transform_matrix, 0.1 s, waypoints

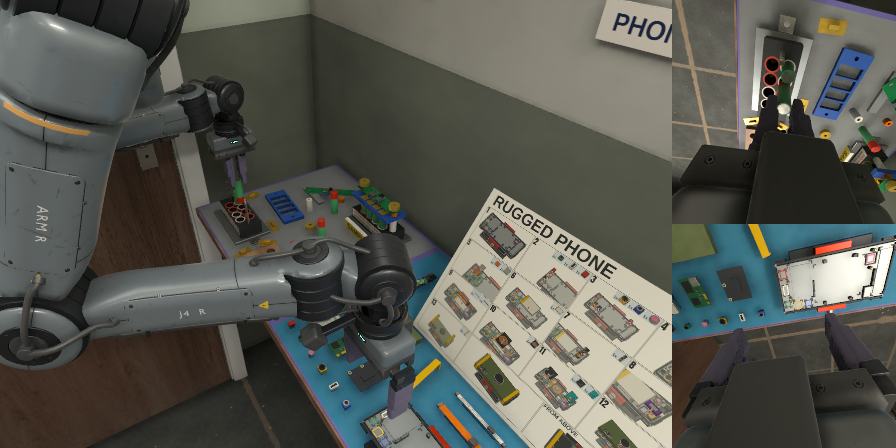R 240 -330 926, 0 0 -100, 0 -100 0, 94. L 274 298 923, 0 0 -100, 100 0 0, 17. Base. Camera -1 -640 1497, 40 69 -60, 86 -51 -2
right matrix: 1.000 0.000 0.000 0.240 0.000 -1.000 0.000 -0.330 0.000 0.000 -1.000 0.926; gripper: 0.094
left matrix: 0.000 1.000 -0.002 0.274 1.000 0.000 0.001 0.298 0.001 -0.002 -1.000 0.923; gripper: 0.017
base: 0.000 0.000 0.000

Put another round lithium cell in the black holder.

left matrix: 0.000 1.000 -0.002 0.274 1.000 0.000 0.000 0.298 0.000 -0.002 -1.000 0.913; gripper: 0.013
